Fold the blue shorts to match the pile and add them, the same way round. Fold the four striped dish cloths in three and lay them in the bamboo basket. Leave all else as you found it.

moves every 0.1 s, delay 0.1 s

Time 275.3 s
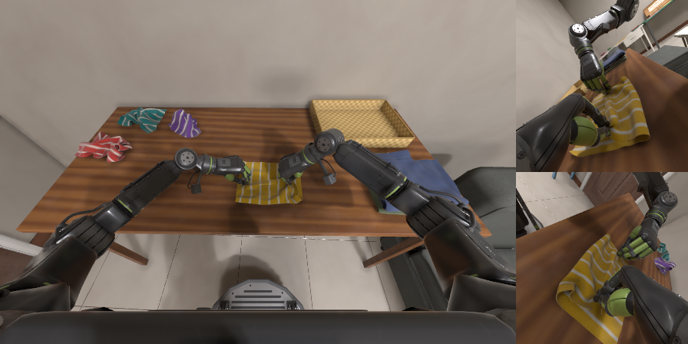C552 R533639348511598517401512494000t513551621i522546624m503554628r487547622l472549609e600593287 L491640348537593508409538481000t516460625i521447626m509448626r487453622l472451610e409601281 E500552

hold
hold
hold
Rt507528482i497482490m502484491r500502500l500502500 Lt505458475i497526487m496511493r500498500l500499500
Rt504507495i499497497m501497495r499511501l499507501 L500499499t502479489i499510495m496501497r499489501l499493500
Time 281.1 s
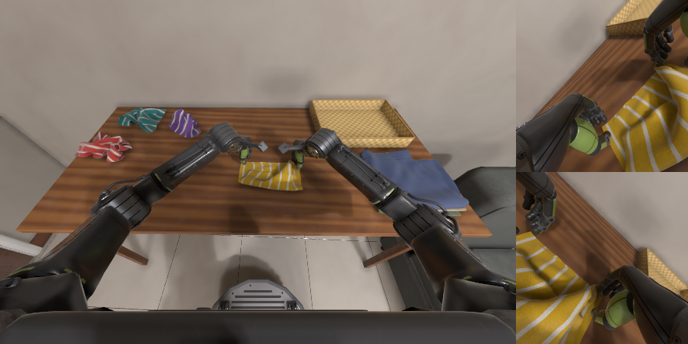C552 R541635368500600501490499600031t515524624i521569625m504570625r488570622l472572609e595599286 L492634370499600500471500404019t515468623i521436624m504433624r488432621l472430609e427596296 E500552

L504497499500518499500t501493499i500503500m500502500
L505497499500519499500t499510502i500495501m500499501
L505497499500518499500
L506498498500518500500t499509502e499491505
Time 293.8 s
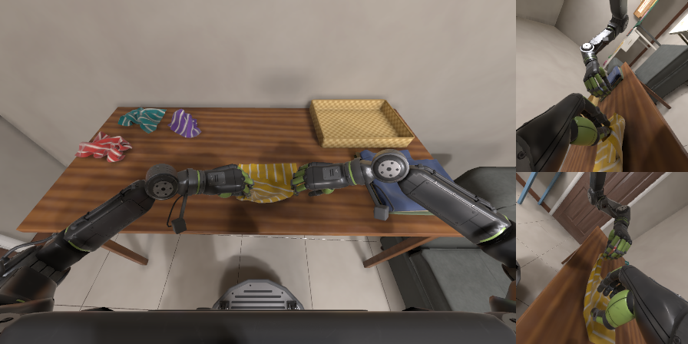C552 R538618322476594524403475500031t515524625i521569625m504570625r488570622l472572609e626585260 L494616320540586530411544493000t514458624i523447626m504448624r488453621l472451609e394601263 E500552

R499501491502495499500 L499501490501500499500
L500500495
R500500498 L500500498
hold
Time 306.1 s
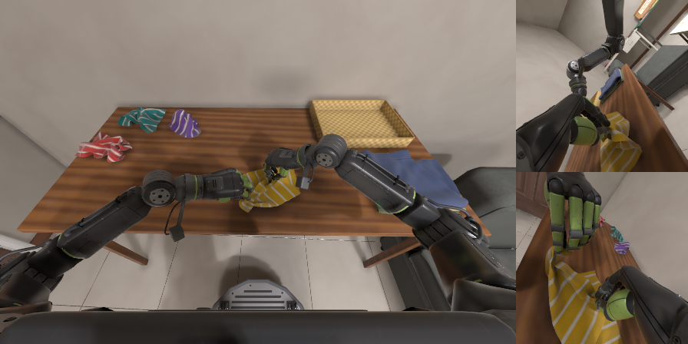C552 R517622341488599510416484552000t515543622i521555626m504555624r488550622l473552609e603596282 L494615319542585533412546495000t514458624i523447626m504448624r488453621l472451609e393600262 E500552

R517476509505513500500 L499480528504500499500
R515476510505513499500 L499480528504500499500
R513476510506512499500 L499480529504500499500
R511475512506512500500 L498480529504500499500
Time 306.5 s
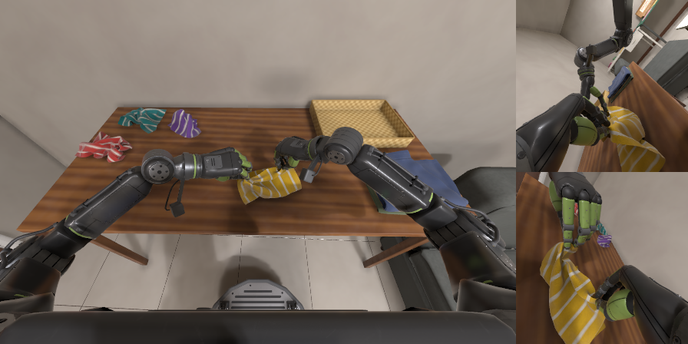C552 R524612346491598519427481565000t515543622i521555626m504555624r488550622l473552609e607594281 L494607332544582537412548498000t514458624i523447626m504448624r488453621l472451609e396599269 E500552

R509475513505512500500 L498479528504500499500
R506475514506511500500 L498479528505500499500
R504475515507510501500 L498479528505500499500
R504475516507509502500 L498479528505500500500
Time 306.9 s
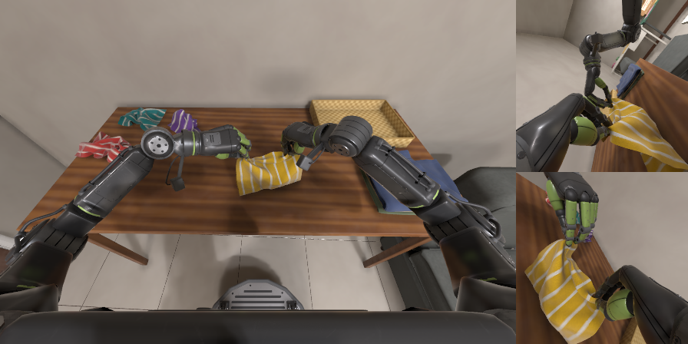C552 R528602352494596528439474575000t515543622i521555626m504555624r488550622l473552609e606592283 L493598345545579542413549501000t514458624i523447626m504448624r488453621l472451609e400596277 E500552

R504475517508509502500 L499478527506500500500
R504474519508509502500 L499478527506500499500
R503474520508509502500 L498478527505500499500
R503474521508508502500 L498478527505500500500
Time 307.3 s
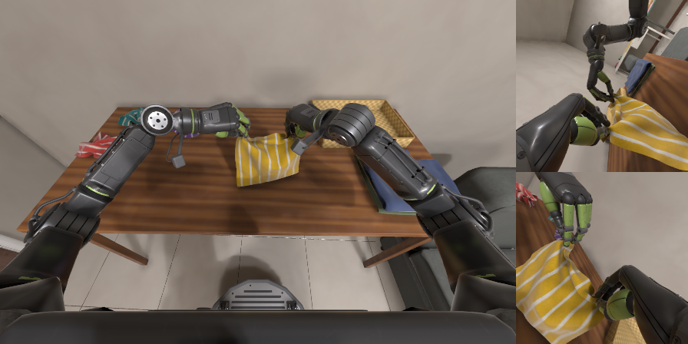C552 R530591360496592539451464579000t515543622i521555625m504555624r488550622l473552609e603591287 L492589357546575548413550505000t514458624i523447626m504448624r488453621l472451609e405593285 E500552

R503475521508508502500 L498478527506500500500
R504477522508509502500 L499479527505500499500
R503478523508509502500 L499480528505500499500
R503479525506506502500 L499481529505499500500
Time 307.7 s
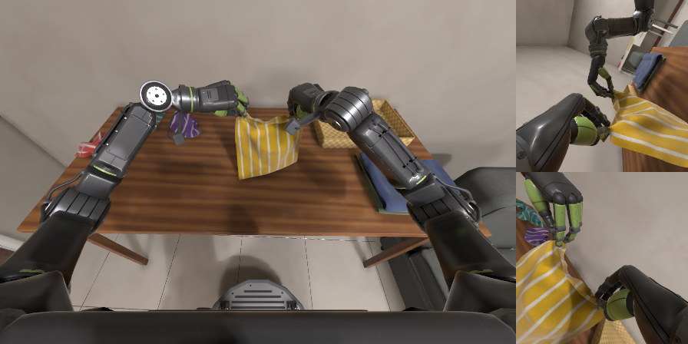C552 R532581370499587550462453580000t515543622i521555625m504555624r488550622l473552609e598589292 L492580370547571553414550509000t514458624i523447626m504448624r488453621l472451609e411589293 E500552

R503480526505504502500 L500481529505499500500
R502480527505504502500 L501481529505500500500
R501482528505504502500 L501481529505500500500
R501483529505503502500 L500482528504499500500
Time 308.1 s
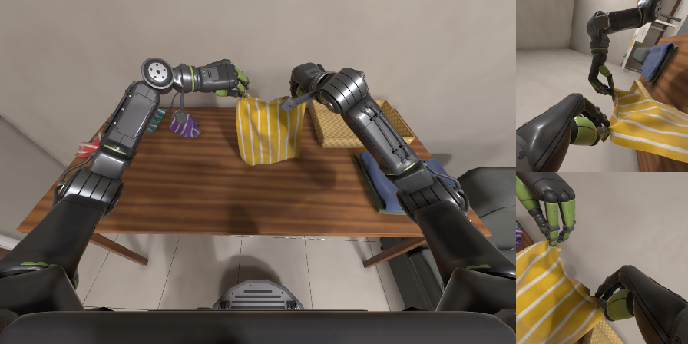C552 R533572382500583556470446579000t515543622i521555625m504555624r488550622l473552609e593586297 L492572383547567558414549512000t514458624i523447626m504448624r488453621l472451609e419583300 E500552

R501484528504503502500e489489511 L500484526504499500500
R501488521503502502500e492491508 L500488519503500500500
R500493512503501501500e494495505 L500492512502500500500
R500496505 L500495505
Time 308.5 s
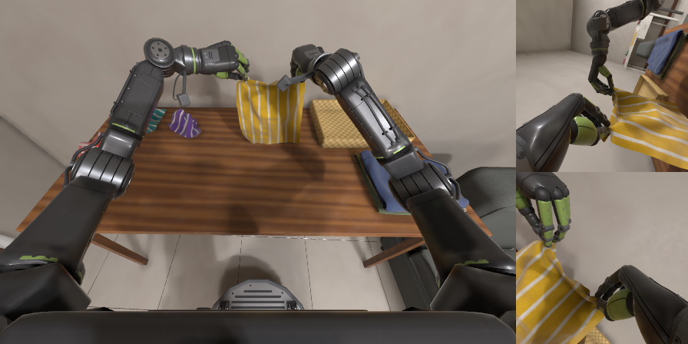C552 R533566394500580560475441577000t514543622i521555625m504555624r488550622l473552609e588581301 L492566394547564561414549515000t514458624i523447626m504448624r488453621l472451609e426575306 E500552

hold
hold
hold
hold
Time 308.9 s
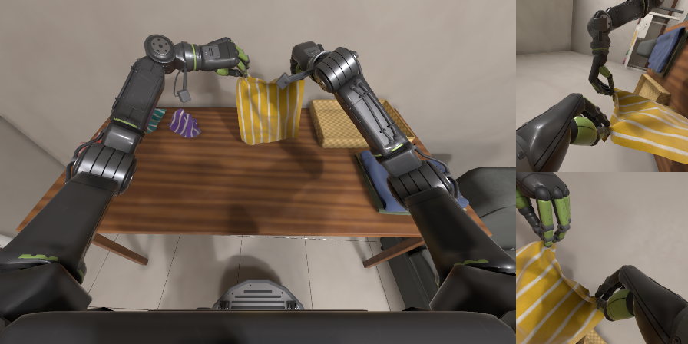C552 R533565395501579562475440576000t514543622i521555625m504555624r488550622l473552609e587581302 L492565396547564562414549515000t514458624i523447626m504448624r488453621l472451609e427573307 E500552

hold
hold
hold
hold
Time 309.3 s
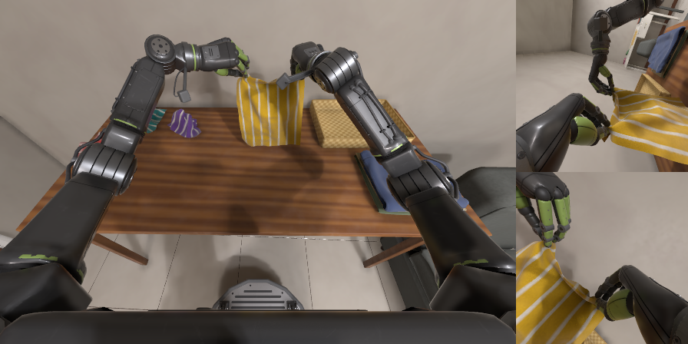C552 R533565395500579562475440576000t514543622i521555625m504555624r488550622l473552609e587581302 L492565396547564562414549515000t514458624i523447626m504448624r488453621l472451609e427573307 E500552

R500498498
hold
hold
hold
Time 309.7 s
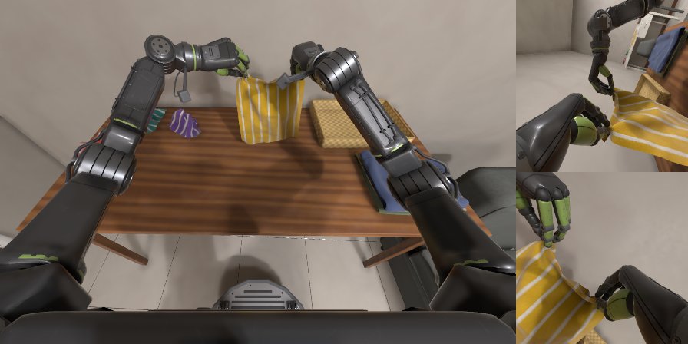C552 R533565395500579562475440576000t514543622i521555625m504555624r488550622l473552609e587581301 L492565396547564562414549515000t514458624i523447626m504448624r488453621l472451609e427573307 E500552

hold
hold
hold
hold
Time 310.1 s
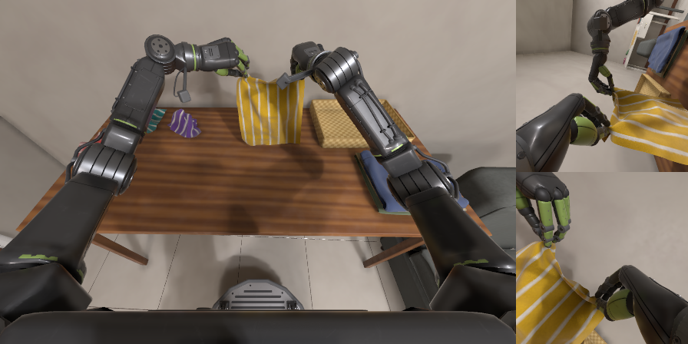C552 R533565395500579562475440576000t514543622i521555625m504555624r488550622l473552609e587581302 L492565396547564562414549515000t514458624i523447626m504448624r488453621l472451609e427573307 E500552

hold
hold
hold
hold
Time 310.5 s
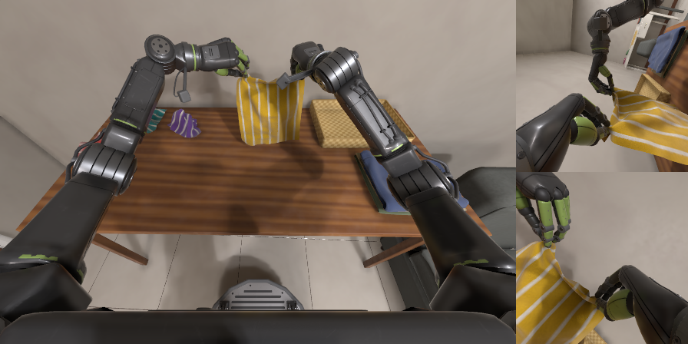C552 R533565395500579562475440576000t514543622i521555625m504555624r488550622l473552609e588581302 L492565396547564562414549515000t514458624i523447626m504448624r488453621l472451609e427573307 E500552

hold
R501503497500501501500 L499502497
R502507495499501501500 L498506494
R504512490498500500500 L497512489499500500500
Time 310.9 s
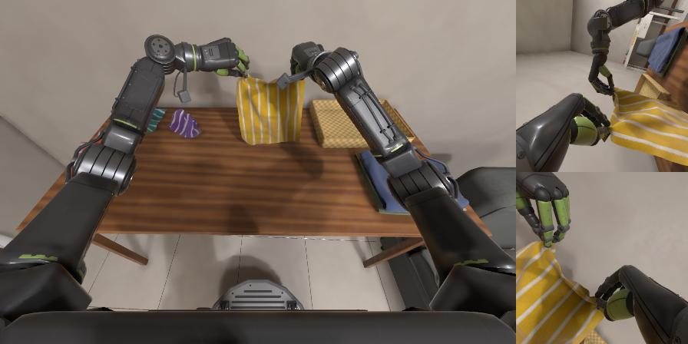C552 R533565395500579562476440576000t514543622i521555625m504555624r488550622l473552609e588581301 L492566396547564562414549515000t514458624i523447626m504448624r488453621l472451609e427574307 E500552

R505514485498500500500 L497515484498500500500
R504514479498501500500 L498513478498500501500
R501510474498501500500 L499510474498500500500e482513487
R500508472497500500500 L499508472497500500500
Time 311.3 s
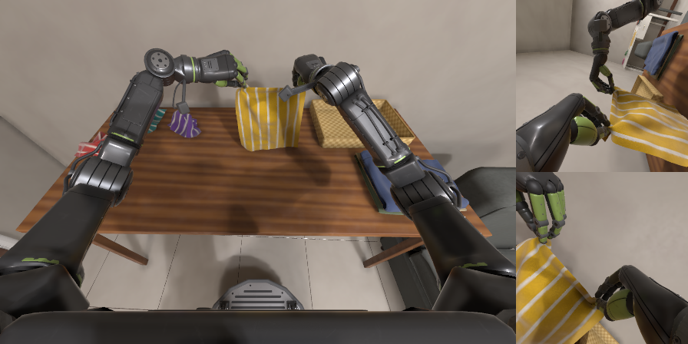C552 R535572389500580560477442578000t515543622i521555625m504555624r488550622l473552609e591586297 L491572389546565560414548514000t514457624i523447626m504448624r488453621l472451609e422580303 E500552

R499507471496500500500 L500507471496500500500
R500507471496500500500 L500507471496501500500
R500506472496500500500 L500508471496501500500
R500507472495500500500 L500507472496500500500
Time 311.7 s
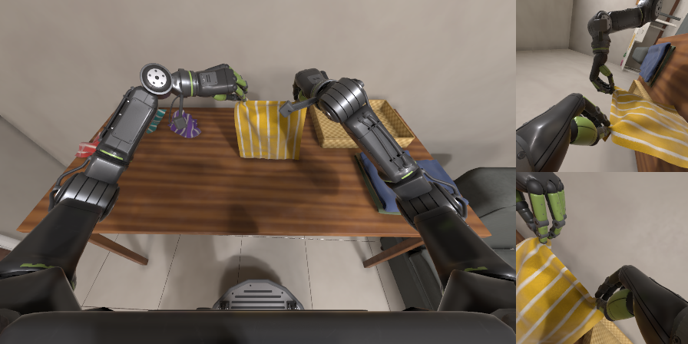C552 R535576377500583556477446581000t515543622i521555625m504555624r488550622l473552609e595590293 L491576378546568557414549512000t514457624i523447626m504448624r488453621l472451609e414585297 E500552

R500508472495500500500 L500508472495500500500
R500510474495500500500 L500509474495500500500
R499511476496500500500 L500512475496500500500
R500514477496500500500e507505492 L500514476497501500500
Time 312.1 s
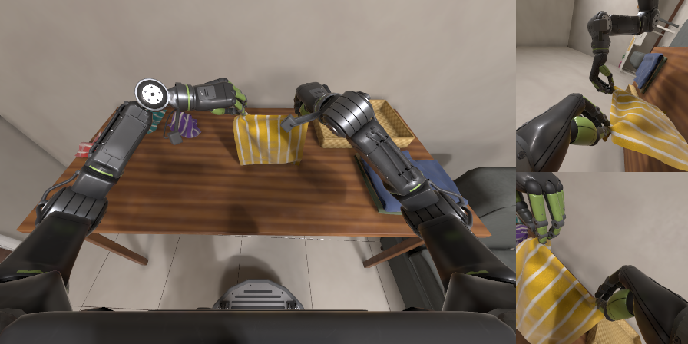C552 R535580366500586550477451584000t515543622i521555625m504555624r488550622l473552609e597592290 L491580366546571553414550508000t514457624i523447626m504448624r488453621l472451609e408589291 E500552

R500516477496500500500 L499516478497501500500
R500518478496500499500 L500518479496500500500
R500519479497500499500 L500520479496500500500
R500521480497500500500 L500521479497500500500
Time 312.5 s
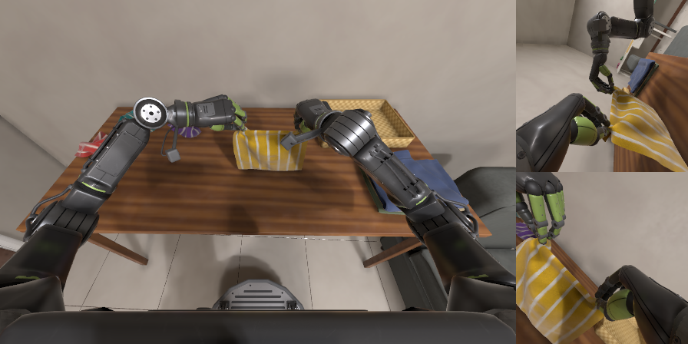C552 R535587356500589546477456587000t515543622i521555625m504555624r488550622l473552609e600595286 L490587357546574549414550506000t514457624i523447626m504448624r488453621l472451609e404593284 E500552

R499521479497500500500 L500520479497500500500
R499520479496500500500 L500520479496500500500e491504485
R500520480496500500500 L499520480496500500500
R500520480495500500500 L500520480496501500500
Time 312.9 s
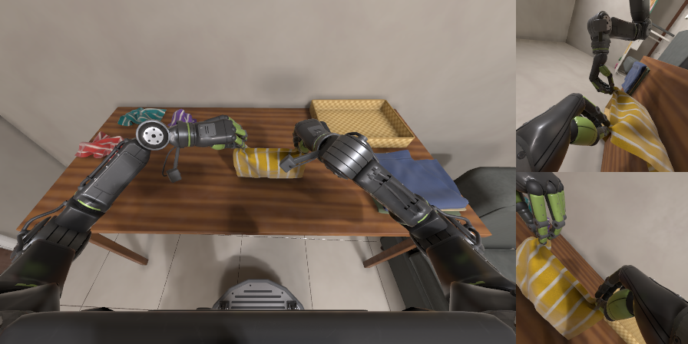C552 R534596347500591541477460589000t515543622i521555625m504555624r488550622l473552609e602600280 L490596348546576545414550503000t514457624i523447626m504448624r488453621l472451609e400597277 E500552

R500519480495500500500 L500520480495501501500
R500519480495500500500 L500519480495500501500
R500520480495500500500 L500519480495500500500
R500520480495500500500 L500520480495500500500
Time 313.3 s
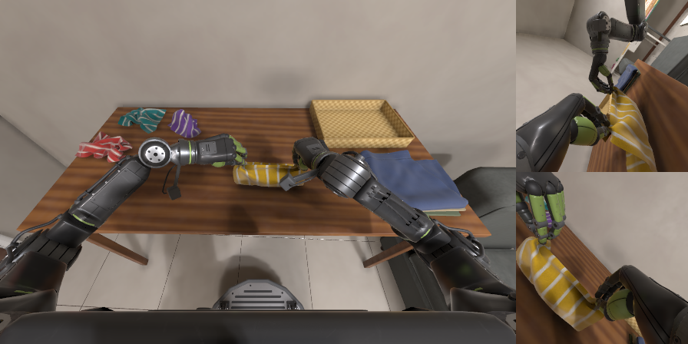C552 R534605339500594535477466591000t515543622i521555625m504555624r488550622l473552609e604603274 L490606340546580540413550500000t514457624i523447626m504448624r488453621l472451609e397599271 E500552

R500520480495500500500 L500520480495500500500
R500519481495500500500 L500519481495500500500
R500518483495500500500 L500518483495500500500
R500513487496500500500 L500514487
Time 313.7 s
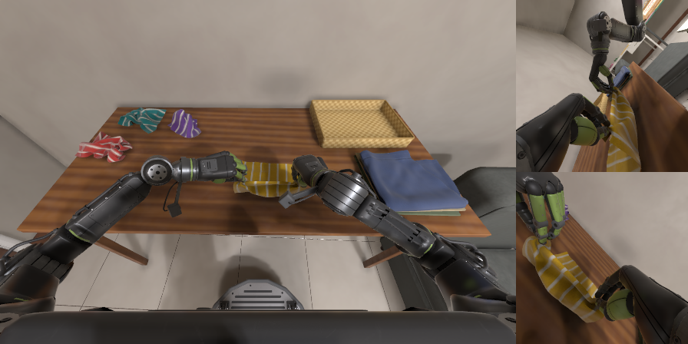C552 R534615331500596528478473594000t515543622i521555625m504555624r488550622l473552609e605606268 L490615331546582534414550496000t514457624i523447626m504448624r488453621l472451609e395601265 E500552

R500508492 L500508492498500500500
R500503496 L500503496
R500501498
hold
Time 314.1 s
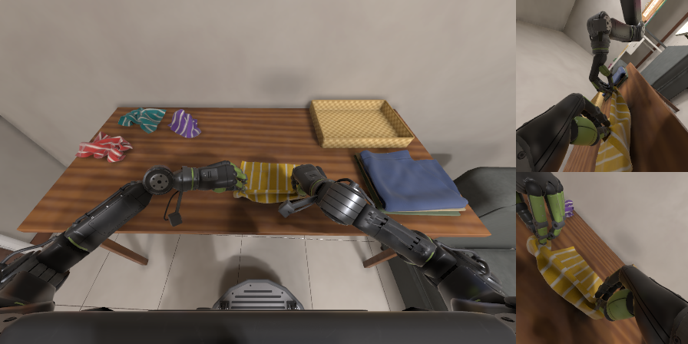C552 R534619327500597525478476594000t515543622i521555625m504555624r488550622l473552609e606607265 L490619328546583531414550494000t514457624i523447626m504448624r488453621l472451609e394602262 E500552

hold
L500499499
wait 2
R501501501 L501501501499500501500
R501503503e503497501 L501503504
R503507506500501500500 L502507508498501502500
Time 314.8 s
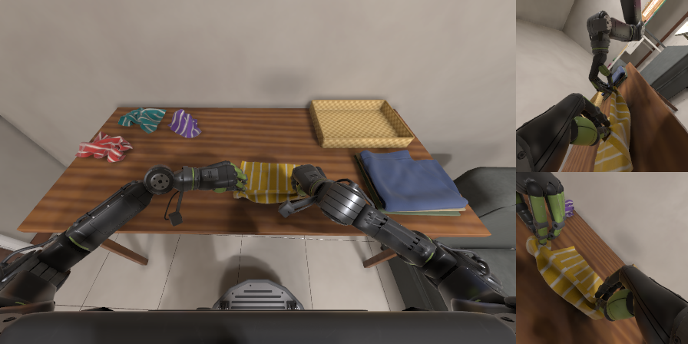C552 R534620328500597524478476594000t515543622i521555625m504555624r488550622l473552609e606607265 L490620328545584530413549494000t514457624i523447626m504448624r488453621l472451609e395602262 E500552

R504510509500502500500 L504510512496501503500
R504513511500503501500 L504511514495501503500
R503513511500503501500 L504512514495501503500
R503513511 L503512513495501503500
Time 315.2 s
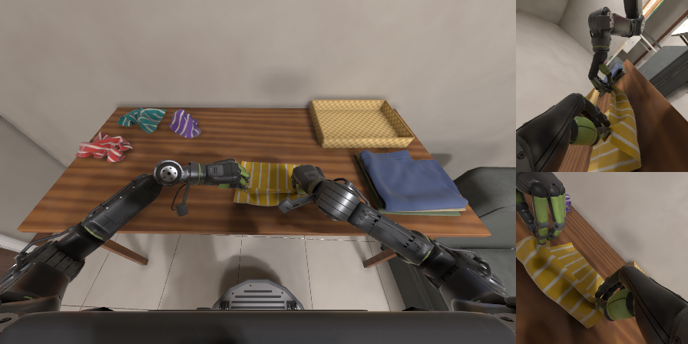C552 R536625332500597524481477595000t515543622i521555625m504555624r488550622l473552609e606607264 L491625333543587524411546492000t514457624i523447626m504448624r488453621l472451609e399603267 E500552

R503513510500502500500 L503512513496501503500
R503514510500503501500 L503513513496501504500
R503514511500504501500 L503514513497501505500
R503514511500504501500 L503513514497502505500
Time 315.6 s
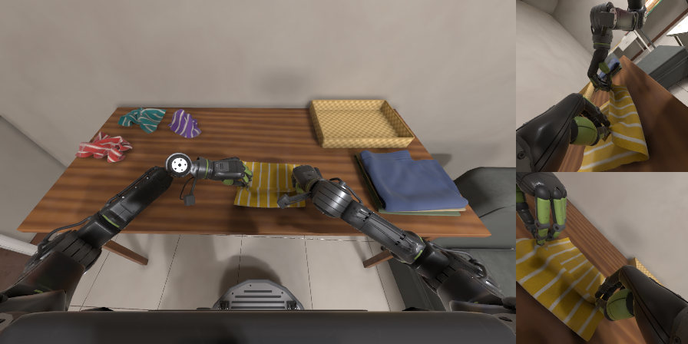C552 R537631337500597523484477596000t515543622i521555625m504555624r488550622l473552609e605608263 L493631339538591517409540491000t514457624i523447626m504448624r488453621l472451609e404604273 E500552

R502514510500504501500 L503513513497503504500
R502513510501504501500 L502513512497502504500
R502512509501504501500 L502512511498502504500
R501509507501503501500 L501509508498501503500
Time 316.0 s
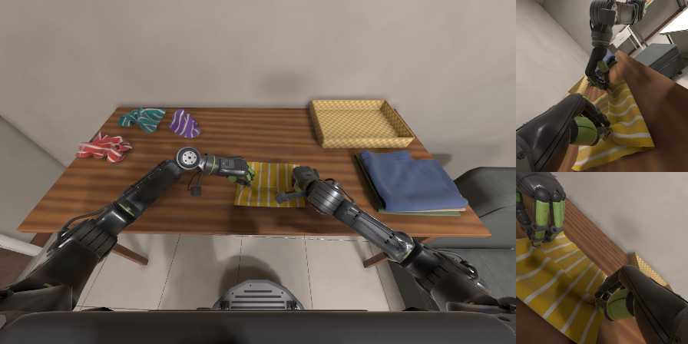C552 R538637342500597524491477597000t515543622i521555625m504555624r488550622l473552609e603611263 L494637344533594512406534492000t514457624i523447626m504448624r488453621l472451609e410604279 E500552

R501506504500502500500 L500505505499501502500
L500502502
R500500500 L500500500500500501500
hold
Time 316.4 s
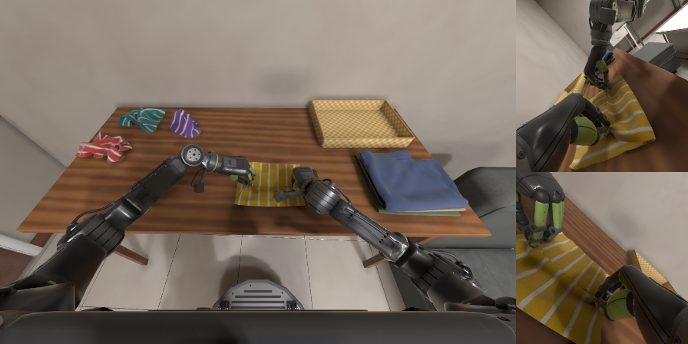C552 R538640343500597523493477597000t515543622i521555625m504555624r488550622l473552609e601612263 L494640347531595510405532493000t514457624i523447626m504448624r488453621l472451609e413603282 E500552

hold
hold
R500499498t502510496i500491497m501498499r500501500l500501500 L499499499t503485494i498510496m500502499r500499500l500499500
Rt501501499i500497498m500501500r499506500l499506500 L498499499t502495497i498503498m500497500r499493501l499494501
R501499497t500492502i500504500m500505501r500508500l499510500 L498500499t501507500i498494500m500492501r500492500l500491500
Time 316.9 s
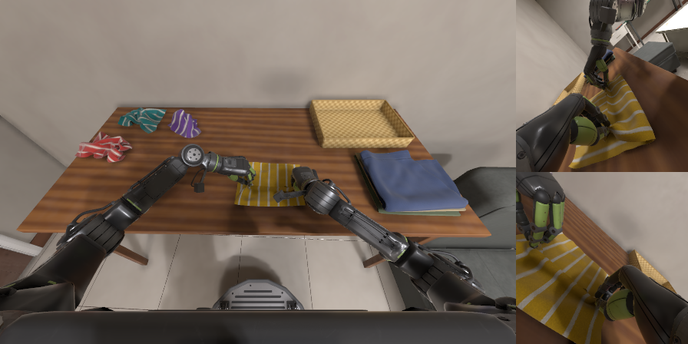C552 R538640343500597524493476597000t515543623i521555626m504555624r488550622l473552609e601612263 L494640347530595510405531493000t514457624i522447626m504447624r488452621l472450609e413603282 E500552

R501500497t500489502i499506500m500507501r500508499l500507500 L498500499t501511500i499492499m500491501r500488500l501488500
R500500497t500490502i500507501r500507500l500507500 L498500499t502512501i500492499r500491500l501491500
Ri500504500r500505500 L498499499t500506501i500496500r500494500l501494500
R500499498i500501500l500503500 Ll500497500
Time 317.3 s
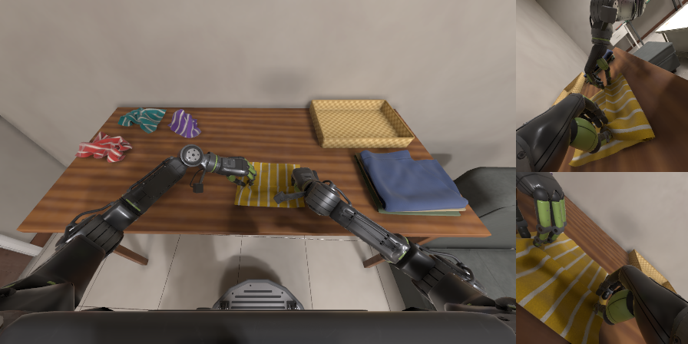C552 R538640343500597524493476597014t515532624i521562626m504562625r487561621l472563609e601612262 L493640347530595510405531493015t515468624i521438625m504438625r487439622l472438609e413603282 E500552

hold
R500496499 L500496499
R500493499 L500493499
R500490499 L500490500
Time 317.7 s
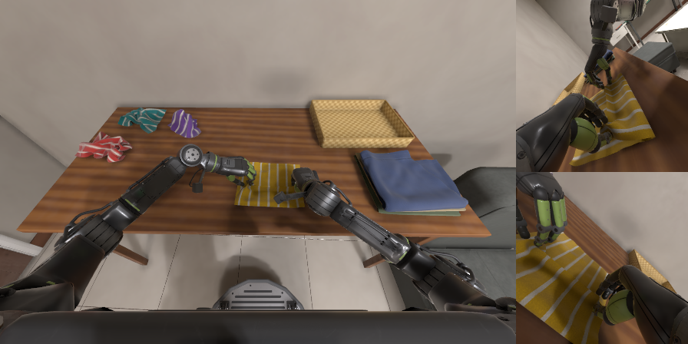C552 R538639342500597524493476597016t515531625i521562626m504562625r488562621l472564609e601612262 L493639346530595510405531493016t515469625i521438626m504438625r487438621l472435609e413603282 E500552

R500488499 L500488500
R500486499 L500486499
R500486499e502495507 L500486499
R500487500 L500487499
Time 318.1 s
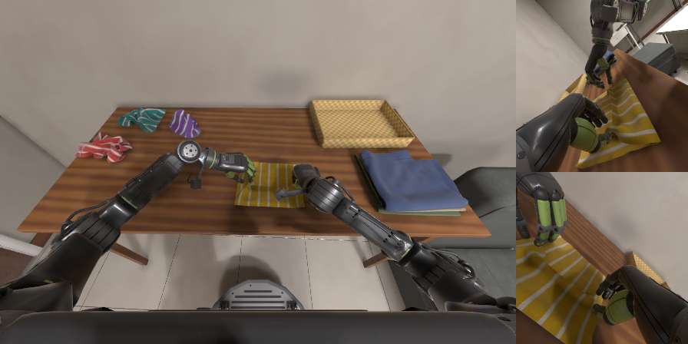C552 R538635342500597524493476597016t515531625i521562626m504562625r488562621l472564609e602611263 L493635347530595510405531493016t515469625i521438626m504438625r487438621l472435609e412602283 E500552

R499490500 L500490499
L500494499
hold
R500498499
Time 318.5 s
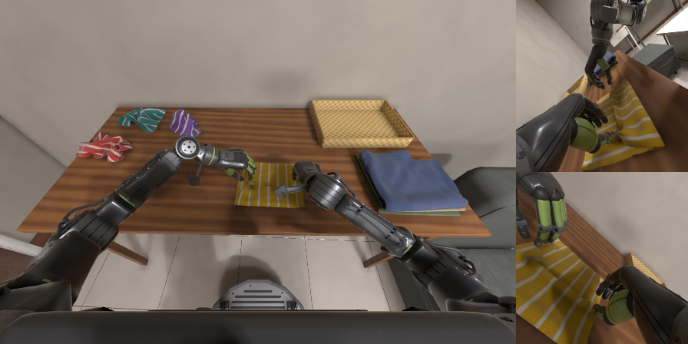C552 R538632342500597524493476597016t515531625i521562626m504562625r488562621l472564609e602610265 L493631347530595510405531493016t515469625i521438626m504438625r487438621l472435609e411600283 E500552

hold
hold
R500499498 L500499497500498500500
R501500497499500500500 L501499495499495501500
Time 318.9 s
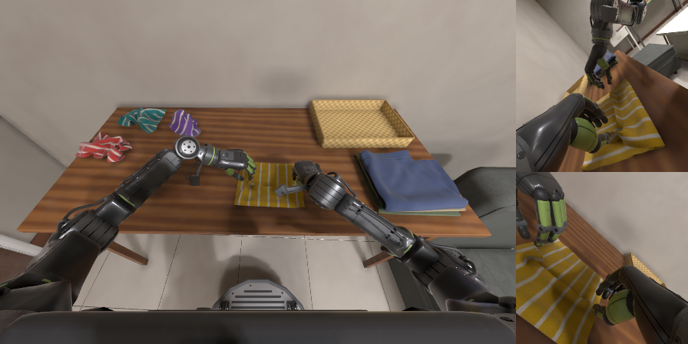C552 R538631342500597524493476597016t515531625i521562626m504562625r488562621l472564609e602610265 L493631346530595510405531493016t515469625i521438626m504438625r487438621l472435609e411600283 E500552

R501500494498500500500 L502500492497492503500
R501500493498499500500 L503501490497489505500
R501501492497499501500 L504501489496487505500
R501502492496499501500 L504502489496486505500
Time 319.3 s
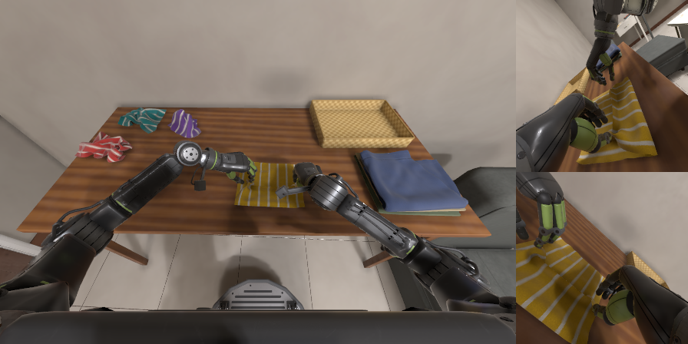C552 R538632340500598521492479597016t515531625i521562626m504562625r488562621l472564609e603610265 L494632343524597510406526479016t515469625i521438626m504438625r487438621l472435609e409601282 E500552

R501503493497499500500 L503503489496485505500
R501503493497499500500 L503504489496485505500
R501504493497499500500 L504504490496486505500
R501504493497499500500 L505504491496486505500
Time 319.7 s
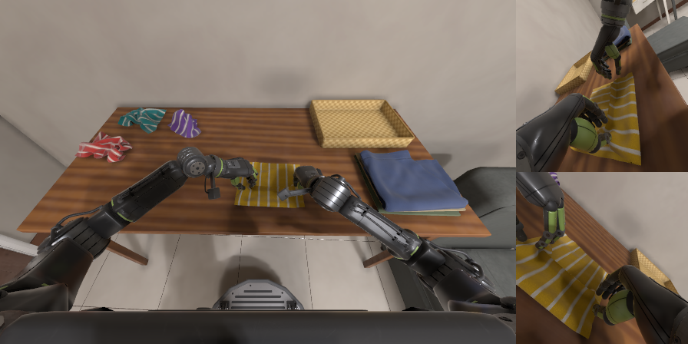C552 R539634337499599516491484598016t515531625i521562626m504562625r488562621l472564609e604609264 L494634339515599508411517457016t515469625i521438626m504438625r487438621l472435609e408602279 E500552

R500506493496499500500 L504506492496486505500
R500507494496499500500 L503507493497486504500
R499510494495499500500 L504510493497485504500
R500512493495499500500 L504512493496485504500
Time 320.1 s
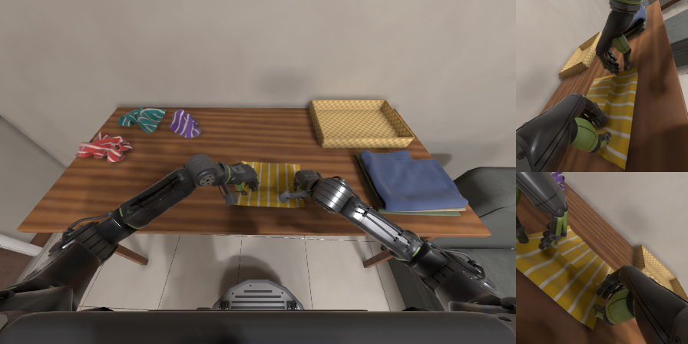C552 R539637334499599510490490599016t515531625i521562626m504562625r488562621l472564609e604609263 L496637336507600505422509438016t515469625i521438626m504438625r487438621l472435609e411605278 E500552

R500512494495498500500 L503512494496485504500
R500509496495498499500 L503509496497486504500
R500505500 L502505500498489503500
R500502505499499500500 L499502505499492502500
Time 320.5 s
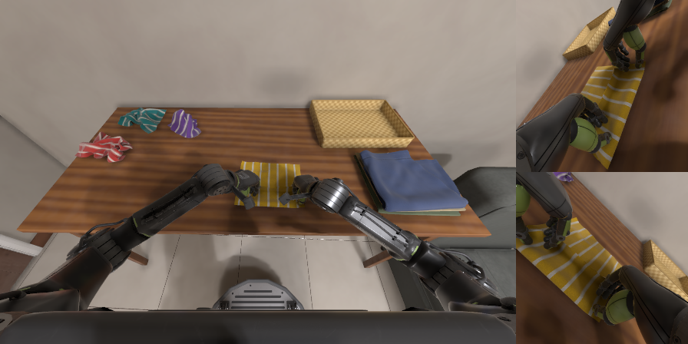C552 R539642332500600503487497599016t515531625i521562626m504562625r488562621l472564609e604609263 L497642334501600501437501423016t515469625i521438626m504438625r487438621l472435609e416610277 E500552

R500500510 L496501510500494501500
R501499514 L495500514500495500500e502496506
R502499516 L495499517500496499500
R502499516 L495499518500495500500
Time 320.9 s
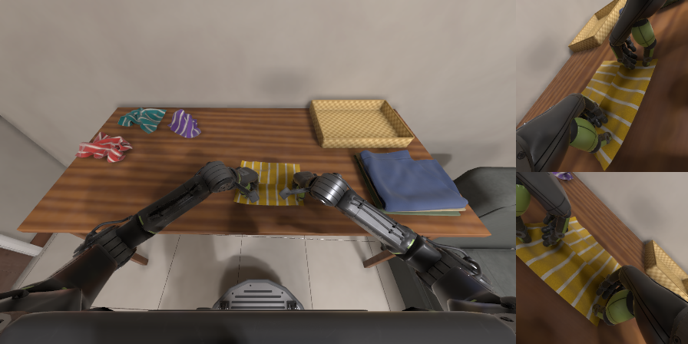C552 R539643337499600502486498599016t515531625i521562626m504562625r488562621l472564609e603609265 L496643339500600500444500417016t515469625i521438626m504438625r487438621l472435609e419610278 E500552

R502499514500501500500 L495499515500494500500
R502499513t500501500 L494498514501492500500
R502499512 L493499513501491500500
R502499512500501500500 L494499513500492500500
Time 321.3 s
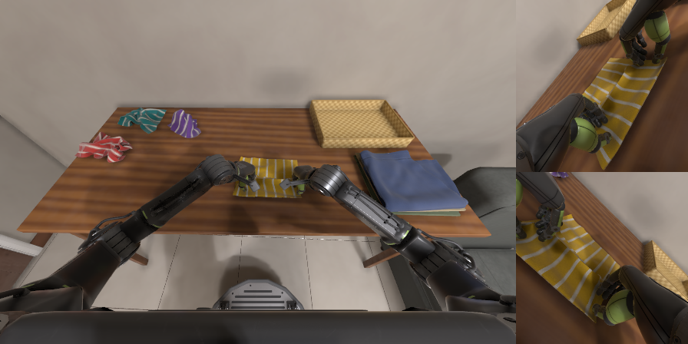C552 R540643344499600502487498599015t515532625i521562626m504562625r488562621l472564609e601608268 L493643346500600500452500412016t515469625i521438626m504438625r487438621l472435609e420609280 E500552

R502498511 L493499513500492500500
R502498510 L493498512500492500500
R501499507 L495499508500494500500
R500499504 L497499504501496500500
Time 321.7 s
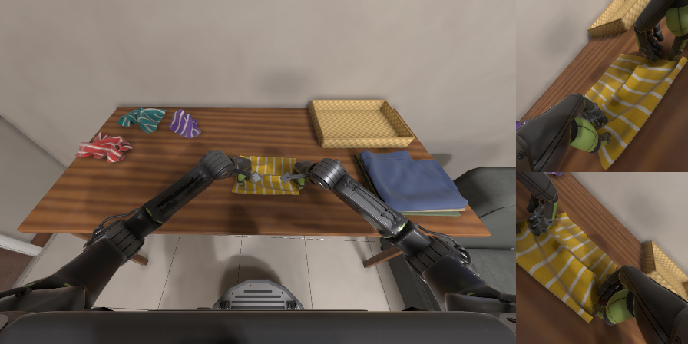C552 R541642349499600502488498599015t515532625i521562626m504562625r488562621l472564609e600608271 L491643352501600500463500407016t515469625i521438626m504438625r487438621l472435609e422609281 E500552

R500499502 L498499501
hold
hold
hold
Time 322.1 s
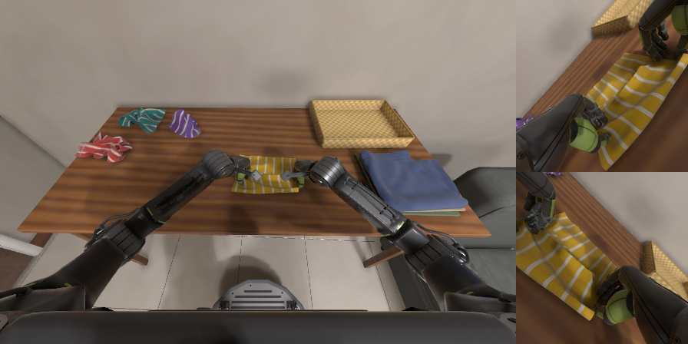C552 R541642350499600502488498599015t515532625i521562626m504562625r488562621l472564609e600608272 L490643352501600500465501406016t515469625i521438626m504438625r487438621l472435609e423609282 E500552

hold
R500496502500501500500t500494500i500505500m500505500r500506500l500506500 L500496502500499500500t500505500i500495500m500495500r500494500l500495500
R500493505 L500493506499497500500
R500489512500501500500i500504500r500504500e498494512 L500489512499494501500
R501487517500501499500 L501487517500493501500
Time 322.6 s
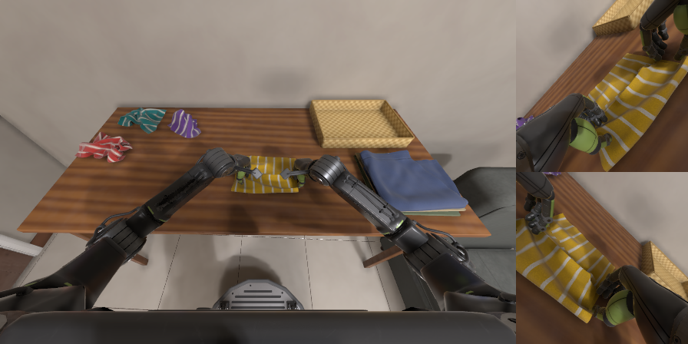C552 R541641351499600502489498599023t515528625i521566626m504566625r488567621l472569609e599607273 L490642354501600500467500406023t515472625i521434626m504434625r487434621l472432609e424609283 E500552

R502489521500501499500 L501489521500493500500
R501493522500501500500 L501492523500493500500
R500496522 L501496523500494500500
R500497520 L501497522501496500500
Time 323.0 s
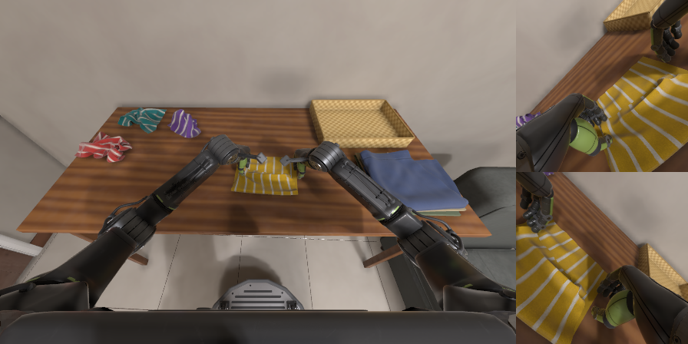C552 R542637359500600501490499600026t515526625i521567626m504567625r488568621l472570609e596604279 L491637362500600499477499403025t515474625i521433626m504433625r487432621l472431609e430606288 E500552

R500498515 L501498517501498500500
R500498510 L501498510
L500498504501499500500
hold
